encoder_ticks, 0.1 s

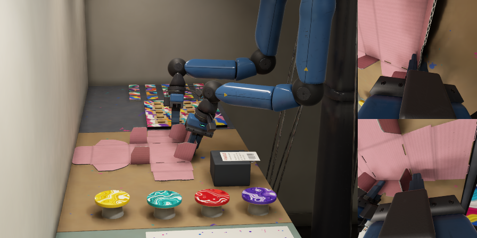R joints 3 -1 94 19 -89 0, 444 -163 48, 8 33 -94, -4 -94 -33, 0. L joints -35 -6 95 -6 -70 -55, 408 16 24, 32 -9 -94, -95 1 -32, 7. Torso joints 831. Base. Camera 651 1876 717, -10 -95 -30, -99 11 0
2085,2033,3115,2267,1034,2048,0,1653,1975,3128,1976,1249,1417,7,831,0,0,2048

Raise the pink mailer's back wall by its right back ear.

2056,2118,3110,2208,931,2096,22,1656,1978,3124,1977,1250,1414,0,831,0,0,2048
